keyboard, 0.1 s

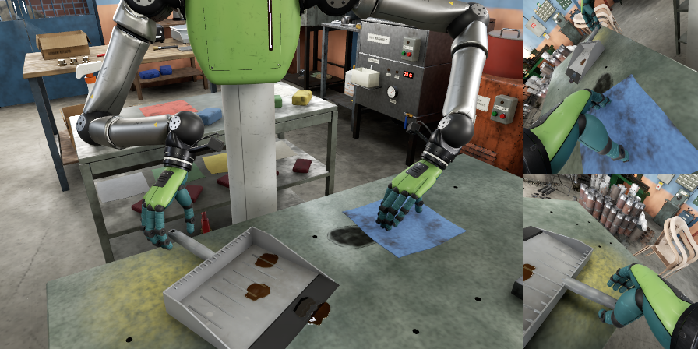R -189 480 668, 17 98 -12, -62 1 -78, 48, tips 15 15 125, 21 78 126, 4 78 126, -12 79 122, -27 81 109. L 306 523 785, -2 100 1, 91 1 42, 96, tips 15 10 123, 21 -103 125, 4 -104 126, -13 -105 122, -28 -103 103. Camera 542, -2 46 89, 100 4 0

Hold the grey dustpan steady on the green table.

R> d1 f1
